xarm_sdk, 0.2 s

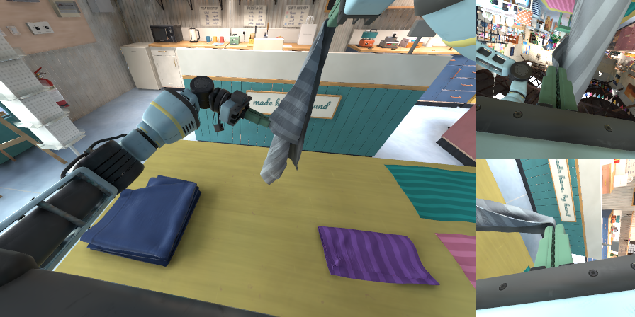R 586 -108 1360, 85 0 -53, 53 0 85, 2. L 580 -7 1136, -27 -93 -24, 96 -28 0, 2. Base. Head 9 43. Camera 172 12 1367, 72 11 -68, 15 -99 0
right.set_servo_cartesian([586.3, -107.6, 1359.9, 122.1, 0.1, 90.2])
right.set_gripper_position(14)
left.set_servo_cartesian([580.1, -6.7, 1136.1, -179.0, 76.2, 74.9])
left.set_gripper_position(14)
base.move(0.0, 0.0, 0.0)
head.move(8.5, 42.9)

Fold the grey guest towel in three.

right.set_servo_cartesian([588.1, -112.3, 1352.9, 122.6, 0.2, 89.8])
right.set_gripper_position(0)
left.set_servo_cartesian([581.7, 8.9, 1138.0, -182.5, 72.1, 76.5])
left.set_gripper_position(0)
